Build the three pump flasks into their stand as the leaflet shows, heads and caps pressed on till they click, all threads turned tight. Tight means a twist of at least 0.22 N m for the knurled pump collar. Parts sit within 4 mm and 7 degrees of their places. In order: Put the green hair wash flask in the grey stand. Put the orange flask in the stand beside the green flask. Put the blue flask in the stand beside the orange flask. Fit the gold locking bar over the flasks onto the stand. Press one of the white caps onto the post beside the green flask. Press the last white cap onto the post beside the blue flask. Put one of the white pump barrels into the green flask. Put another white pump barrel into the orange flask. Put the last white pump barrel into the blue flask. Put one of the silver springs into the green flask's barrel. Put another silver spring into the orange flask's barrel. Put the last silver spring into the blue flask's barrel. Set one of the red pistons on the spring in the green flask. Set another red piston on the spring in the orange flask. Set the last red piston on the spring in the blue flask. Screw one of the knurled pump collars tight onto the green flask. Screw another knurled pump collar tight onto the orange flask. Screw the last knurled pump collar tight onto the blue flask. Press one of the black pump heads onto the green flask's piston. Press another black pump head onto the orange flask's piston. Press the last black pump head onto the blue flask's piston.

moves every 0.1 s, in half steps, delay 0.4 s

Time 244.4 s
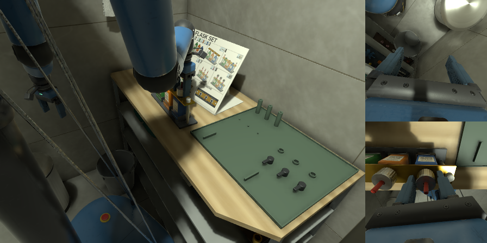C538 R500613441500600500566500425048e486553362 L353656459500600500408500539094e396559403

hold
R501500498500542500500
R501500498500584500500
R500500500500598500500
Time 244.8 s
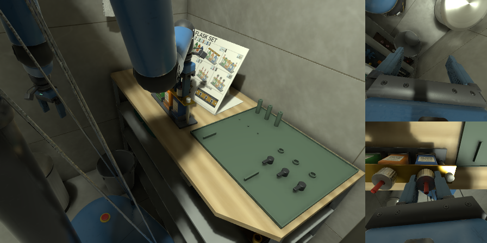C538 R500613441500600500566500425038e486553362 L353656459500600500408500539094e396559403

R500500500498598499500
R501500498498598499500
R499500497500598500500
R499500497498598499500
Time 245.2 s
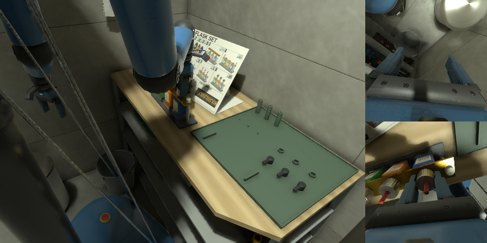C538 R499613441499600500521501402038e486553362 L353656459500600500408500539094e396559403

R499500497497598501500
R502500497497598501500
R500500496497598501500
R500502496497598501500
